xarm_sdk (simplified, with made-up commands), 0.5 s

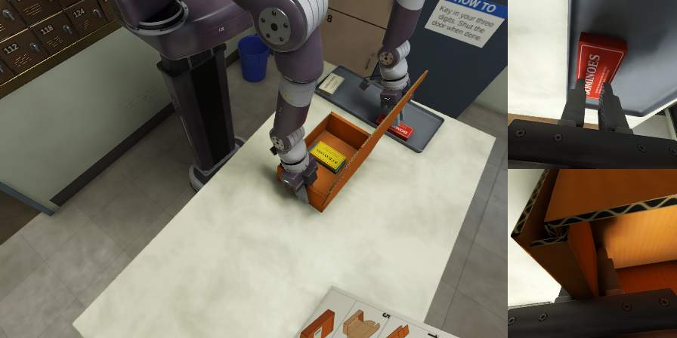R 472 -123 824, 42 1 -91, -3 100 0, 17. L 525 279 848, 47 2 -88, -5 100 0, 21. Base. Camera 591 -453 1519, -36 36 -86, 73 69 -1
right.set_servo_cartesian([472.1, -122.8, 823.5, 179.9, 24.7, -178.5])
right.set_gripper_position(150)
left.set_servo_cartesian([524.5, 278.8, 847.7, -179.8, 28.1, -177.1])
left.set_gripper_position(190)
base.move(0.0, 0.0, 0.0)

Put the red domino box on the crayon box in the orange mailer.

right.set_servo_cartesian([473.1, -122.6, 822.5, 180.0, 25.6, -178.5])
right.set_gripper_position(89)
left.set_servo_cartesian([525.4, 279.1, 837.0, -179.8, 28.2, -177.1])
base.move(0.1, 0.0, 0.0)
